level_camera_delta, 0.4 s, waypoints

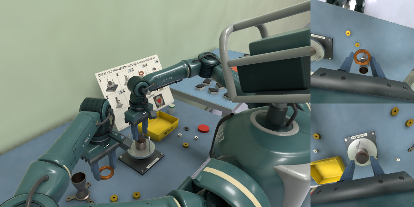R -60 545 699, 0 100 0, -64 0 -77, 45. L -149 500 469, 0 100 0, -63 0 -77, 48. Base. Camera 672, 0 50 86, 100 0 0

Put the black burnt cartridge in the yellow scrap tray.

R501516501 L500500500500500500490 B500500500
